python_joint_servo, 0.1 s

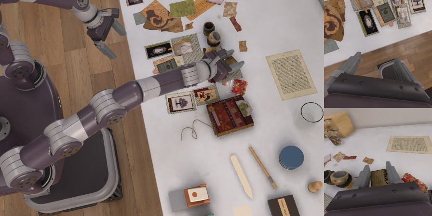R joints -17 76 -12 48 37 8 141, 797 53 45, 83 33 -45, 37 -93 -1, 46. L joints 15 -1 11 126 37 32 107, 404 205 72, 36 -24 -90, -49 -87 4, 94. Torso joints 460. Camera 505 -533 1142, 1 39 -92, 98 -21 -8
right.servo_j([-0.294, 1.320, -0.215, 0.832, 0.651, 0.133, 2.463])
right.gripper.move(0.046)
left.servo_j([0.258, -0.021, 0.186, 2.200, 0.653, 0.567, 1.863])
left.gripper.move(0.094)
torso.move(0.460)

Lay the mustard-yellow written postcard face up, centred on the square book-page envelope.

right.servo_j([-0.293, 1.311, -0.213, 0.844, 0.671, 0.131, 2.443])
right.gripper.move(0.045)
